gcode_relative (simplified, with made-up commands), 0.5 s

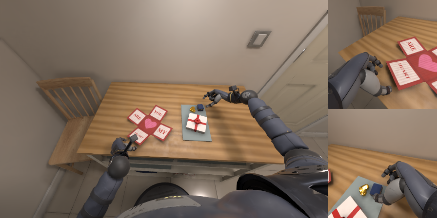R 563 -375 77, 9 66 -75, 99 -13 0, 35, tips 15 12 124, 15 81 125, 6 43 74, -10 40 66, -21 39 59. L 401 112 28, 34 -34 -87, -71 -70 0, 40, tips 15 -9 125, 15 -84 126, 6 -44 75, -10 -40 66, -21 -39 60. Base. Head -12 52. Camera 125 -15 636, 61 -12 -78, -20 -98 0

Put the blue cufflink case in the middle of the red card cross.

T1 G91 G1 X-1.1 Y14.8 Z-28.0 A0.1 B0.0 C-2.9 S39.4
T1 M100 (thumb) -0.1 -2.8 0.0
T1 M100 (index) 0.0 2.8 0.0
T2 G91 G1 X0.0 Y0.0 Z0.0 A0.0 B0.0 C0.0 S40.1
